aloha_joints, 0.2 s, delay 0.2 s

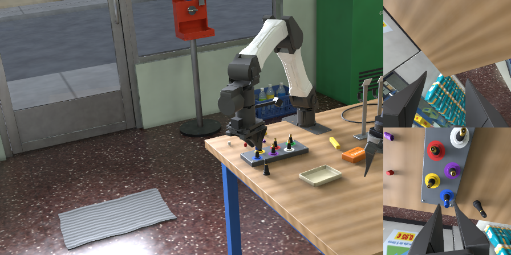R joints 25 27 85 68 90 8, 372 -151 61, 0 0 -100, -29 96 0, 25. L joints -12 -14 119 50 79 26, 338 306 124, 45 -10 -89, -49 80 -34, 75. Camera 1158 1034 700, -41 -84 -37, -88 47 -9
[-0.202, -0.248, 2.079, 0.866, 1.384, 0.453, 1.00, 0.430, 0.471, 1.478, 1.194, 1.572, 0.138, 0.33]

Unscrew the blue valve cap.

[-0.202, -0.248, 2.079, 0.866, 1.384, 0.453, 1.00, 0.351, 0.417, 1.582, 1.176, 1.575, 0.965, 0.33]
